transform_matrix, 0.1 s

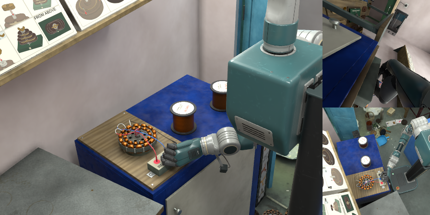R 399 49 37, 96 13 -24, -13 99 2, 0, tips 17 39 106, 19 55 108, 7 45 63, -10 43 56, -22 41 51. Base. Camera -381 820 969, 59 -58 -56, -73 -68 -5
matrix: -0.238 -0.128 0.963 0.399 -0.011 0.992 0.129 0.049 -0.971 0.020 -0.238 0.037; gripper: 0.000; thumb: 0.017 0.039 0.106; index: 0.019 0.055 0.108; middle: 0.007 0.045 0.063; ring: -0.010 0.043 0.056; little: -0.022 0.041 0.051
base: 0.000 0.000 0.000

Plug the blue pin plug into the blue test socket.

matrix: -0.276 -0.127 0.953 0.400 -0.017 0.992 0.128 0.049 -0.961 0.019 -0.276 0.039; thumb: 0.017 0.036 0.106; index: 0.019 0.058 0.108; ring: -0.010 0.043 0.055
